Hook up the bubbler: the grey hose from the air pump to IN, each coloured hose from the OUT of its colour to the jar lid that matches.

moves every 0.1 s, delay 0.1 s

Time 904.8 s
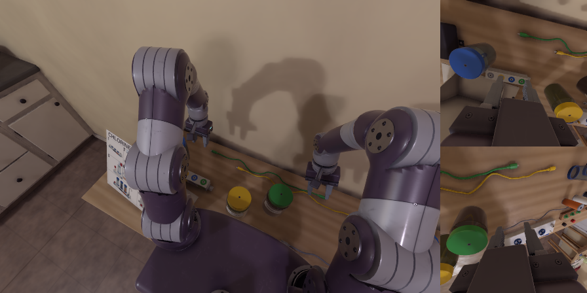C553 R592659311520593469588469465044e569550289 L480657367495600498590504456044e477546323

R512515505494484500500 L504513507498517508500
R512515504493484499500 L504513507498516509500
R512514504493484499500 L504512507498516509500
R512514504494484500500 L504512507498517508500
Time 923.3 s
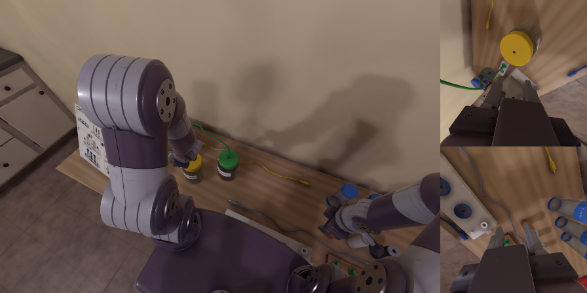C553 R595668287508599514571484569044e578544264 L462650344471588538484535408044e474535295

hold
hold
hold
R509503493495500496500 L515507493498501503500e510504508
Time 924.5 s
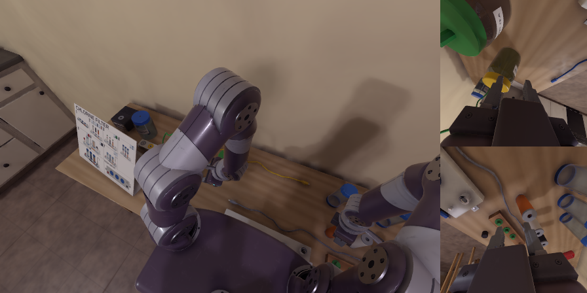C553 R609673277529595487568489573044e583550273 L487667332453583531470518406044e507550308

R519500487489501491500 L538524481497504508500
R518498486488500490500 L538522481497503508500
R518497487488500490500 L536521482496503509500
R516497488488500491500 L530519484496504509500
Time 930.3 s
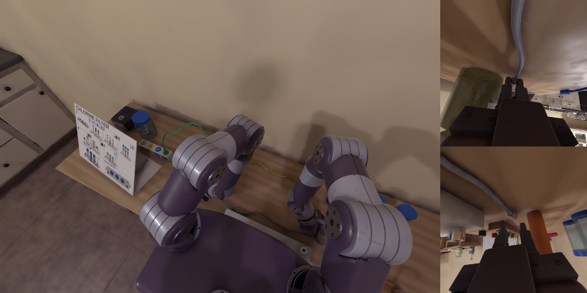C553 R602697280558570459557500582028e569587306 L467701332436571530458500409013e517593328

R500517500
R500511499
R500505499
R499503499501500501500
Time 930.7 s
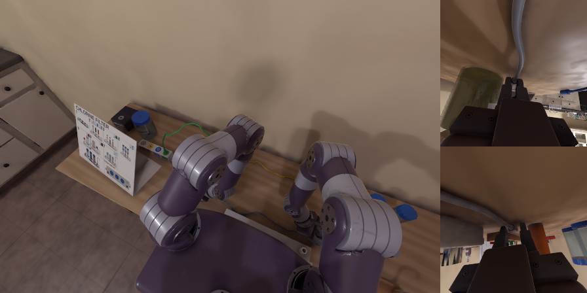C553 R602704280559570460556500583028e568594307 L467701332436571530458500409013e517593328

hold
hold
R499502499500500501472
hold
hold
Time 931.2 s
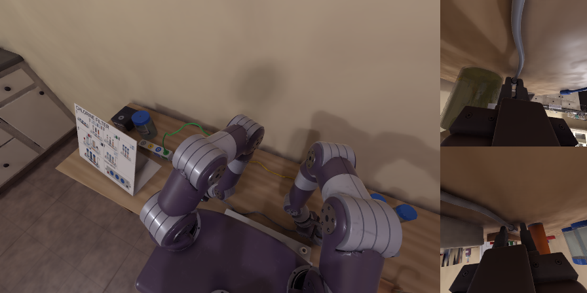C553 R602704280559570460556499583023e568594307 L467702332436571530458500409013e517594328

hold
hold
hold
R499493498501501502500 L499484499500498499500
R498483499502501503500 L499467499500496497500
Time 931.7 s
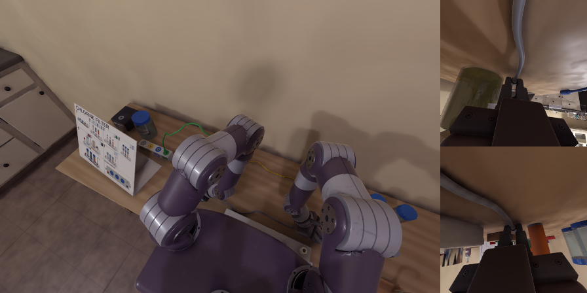C553 R602703280559570460556500583013e568594307 L467701332436571530458500409013e517593328

R496472500504503505500 L499455499501494495500
R493467501506505508500 L498449500502493495500
R490465504508506509500 L498446501503491493500
R488465506510507510500 L498446503505490491500
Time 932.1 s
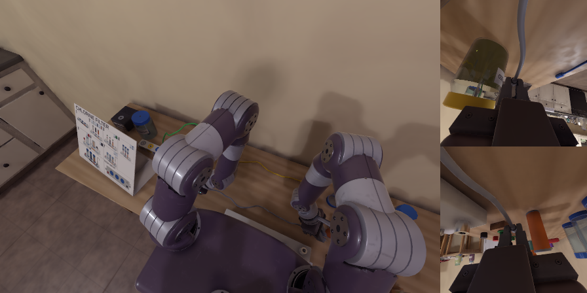C553 R600692281550579464560499580013e570580302 L467681333440576525467505406013e509572325

R484465508512507510500 L498448505507490490500
R481466509514507510500 L497451507509490489500
R480468511515506509500 L497456508510490488500e458458457
R480471512515505509500 L498461509511490488500e460469453
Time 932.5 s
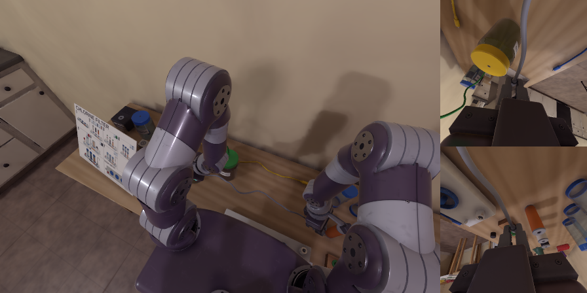C553 R593677285535591476568493573013e570559290 L467660335449582526483520404013e492546312

R479473513515503509500 L499466510513491488500e467478454
R478475515516502509500 L498469511513492489500
R476476517517501508500 L498472512513492489500
R474477518517500508500 L498474514513493489500
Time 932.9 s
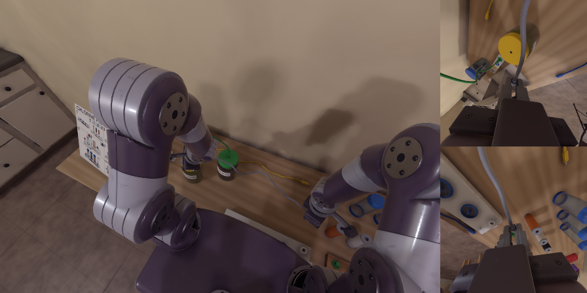C553 R584666291523597497572485568013e566545276 L466647340461585535500539408013e478536293

R472478518517498509500 L498476515513494490500
R472479519517497509500 L498479515512494491500
R470480521517496509500 L499482516511495491500
R468481522517495510500 L499484517510496491500
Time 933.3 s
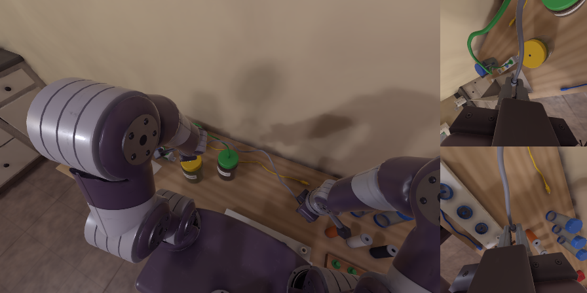C553 R572656299511597522572477565013e561537262 L466637347469582548516554417013e472534281

R466481524516494511500 L499487519508496491500
R464482525515493511500 L498490520506497492500
R462484526513493512500 L499494521504499492500
R464486524511493511500 L499497519503500492500
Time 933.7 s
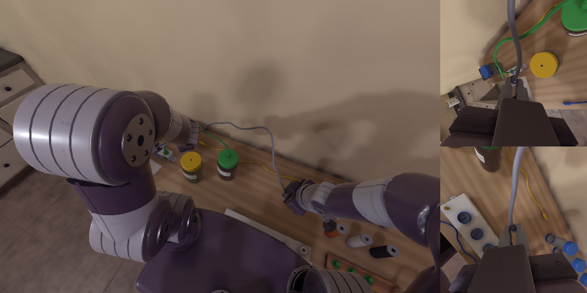C553 R558649309495590543570472566013e558536252 L465632356477581555527559424013e471533279

R477492515506495507500 L499499512
R491497505 L500499504
hold
hold
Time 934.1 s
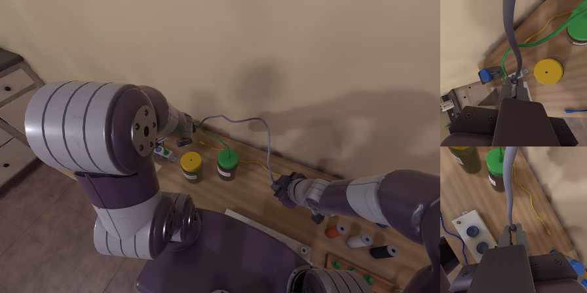C553 R550646314485586549569473568013e557536252 L465632360482581556531559425013e471534281

hold
R500499500
L501500499
L502500499
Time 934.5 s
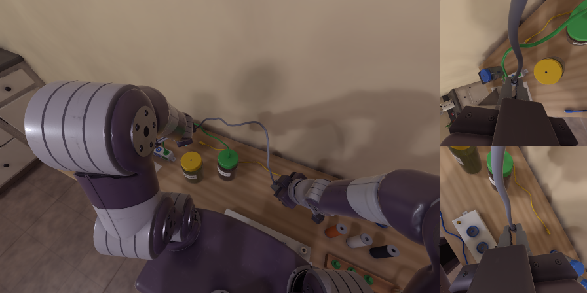C553 R550646314485586549569473568013e557536253 L465632360482581556531559425013e471534281

hold
hold
hold
hold
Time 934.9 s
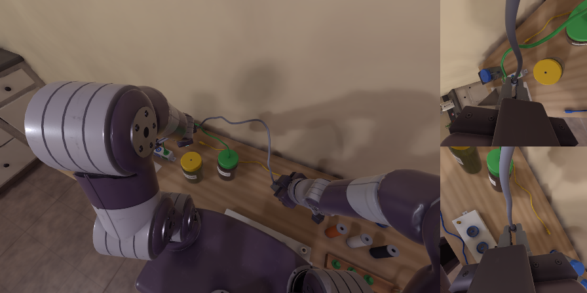C553 R550646314485586549569473568013e557536253 L465632360482581556531559425013e471534281

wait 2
B500503500
B500509500
B500517500
R497500501500500500500 L497501501500500499500 B500525500
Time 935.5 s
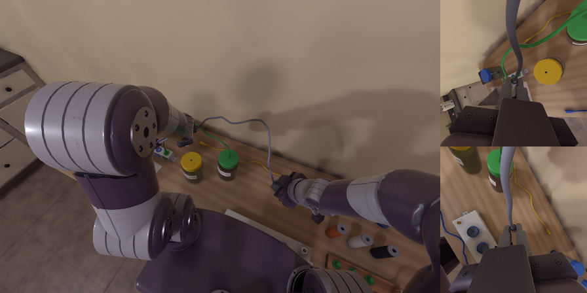C553 R549646315484586549569474568013e556536253 L465632360481581556530559425013e470534281

B500534500
B500541501
R498499501 B500548501
B500553500
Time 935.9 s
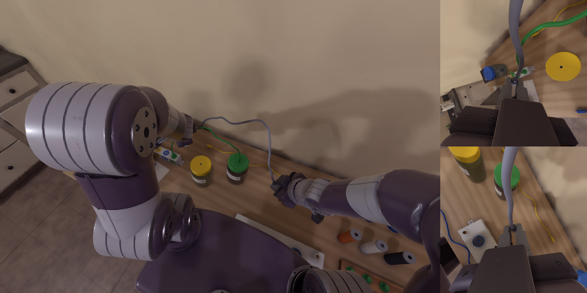C553 R549646315484586549569474568013e556536253 L465632360482581556531559425013e470534281

B500558500
B500563500
B501567501
B501569501
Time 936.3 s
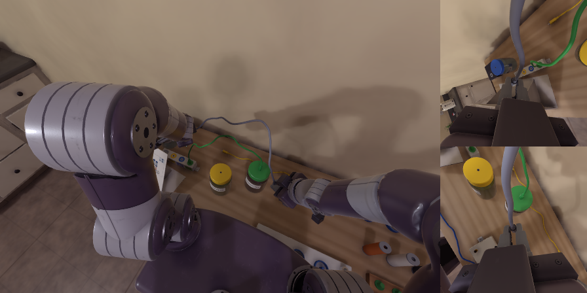C553 R549646315484586549569474568013e556536253 L465632360482581556531559425013e470534281

B500570501
B500571500
B500571500
B500569500
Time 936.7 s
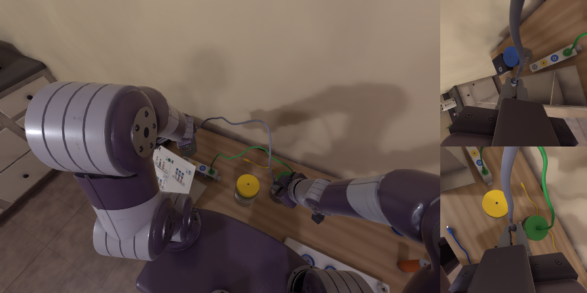C553 R550646314484586549569474568013e557536253 L465633360482581556531559425013e471534281

B500566501
B500563501
B500559500
B501554500
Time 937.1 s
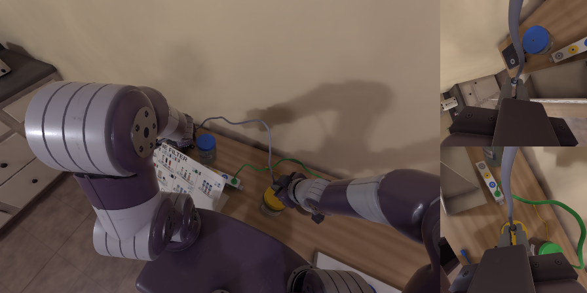C553 R550646314485586549569474568013e558536253 L465633360482581556531559425013e472534280

B501548500
B500541501
B500534501
L502498498 B500527500
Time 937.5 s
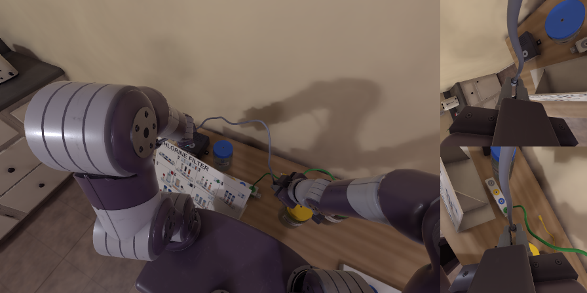C553 R550646314485586549569474568013e558536252 L465633359482581556531559425013e472534280

B500519500
B500510500
hold
hold
